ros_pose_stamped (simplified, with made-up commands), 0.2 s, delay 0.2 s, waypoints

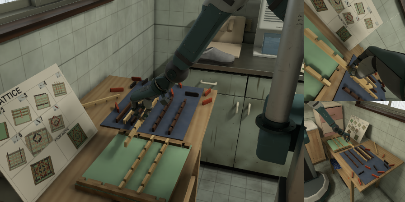R 143 605 105, 15 8 -99, -4 100 7, 0, tips 16 37 124, 17 55 125, 5 41 64. Base. Camera -753 212 662, 83 33 -45, 37 -93 1
pose: {position: {x: 0.1431, y: 0.6052, z: 0.1046}, orientation: {x: -0.015, y: 0.996, z: 0.038, w: 0.078}}
gripper: {position: 0.0000}
thumb: {thumb_x: 0.0158, thumb_y: 0.0370, thumb_z: 0.1238}
index: {index_x: 0.0171, index_y: 0.0550, index_z: 0.1255}
middle: {middle_x: 0.0053, middle_y: 0.0411, middle_z: 0.0637}
base: {forward: 0.0000, left: 0.0000, turn_left: 0.000}

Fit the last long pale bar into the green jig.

pose: {position: {x: 0.1435, y: 0.6041, z: 0.1045}, orientation: {x: -0.017, y: 0.996, z: 0.041, w: 0.078}}
thumb: {thumb_x: 0.0163, thumb_y: 0.0461, thumb_z: 0.1211}
index: {index_x: 0.0182, index_y: 0.0456, index_z: 0.1222}
middle: {middle_x: 0.0054, middle_y: 0.0415, middle_z: 0.0635}
base: {forward: -0.1093, left: 0.0010, turn_left: -0.016}
